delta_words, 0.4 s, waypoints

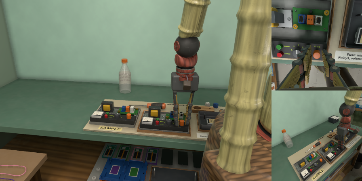R 170 432 786, 0 100 -1, 100 0 -6, 25. Base. Camera 1375, 0 37 93, 100 1 0

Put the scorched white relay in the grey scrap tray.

R right 7 up 47 away 18 ccw 21 close 1 B500500500
